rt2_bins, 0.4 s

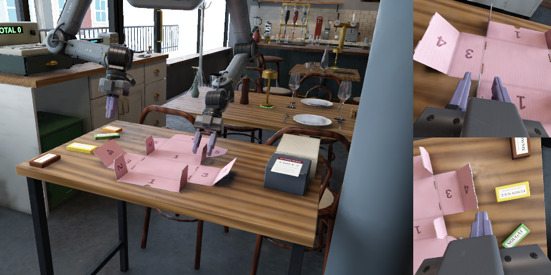R 320 -150 952, 32 -10 -94, -28 -96 0, 0. L 403 177 868, 71 -21 -67, -28 -96 0, 41. Camera 1478 180 1305, -94 1 -34, -1 100 5

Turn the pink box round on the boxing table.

0 128 128 128 128 128 128 255 128 128 129 128 128 128 254
